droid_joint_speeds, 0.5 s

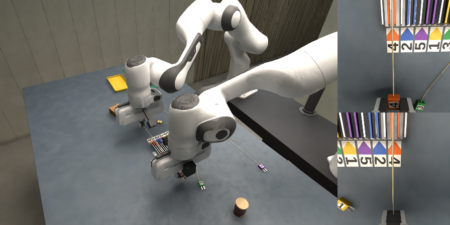R joints 12 45 7 77 -6 58 -75, 766 -146 38, 0 0 -100, 100 8 0, 0. L joints 10 41 9 84 -7 56 -66, 747 148 44, 0 0 -100, -100 -5 0, 15. Camera 997 544 642, -37 -71 -60, -89 46 0

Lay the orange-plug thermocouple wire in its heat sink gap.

[0.00, 0.03, 0.00, -0.01, 0.00, -0.02, 0.00, 0.99, 0.00, 0.03, 0.00, 0.01, 0.00, -0.03, 0.00, 1.00]
